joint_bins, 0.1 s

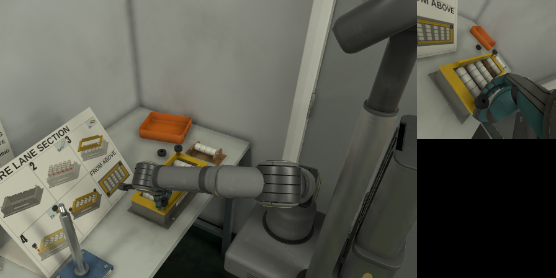R joints 83 -50 103 106 13 68 95, 400 150 855, 1 1 -100, 22 -98 0, 35, tips 13 15 104, 20 63 105, 6 63 105. Torso joints 448. Base. Camera -45 705 1582, 39 -72 -58, -87 -49 3

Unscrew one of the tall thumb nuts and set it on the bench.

144 123 132 112 138 153 155 111 128 128 128 128 128 128 128 128 128 128 128 128 128
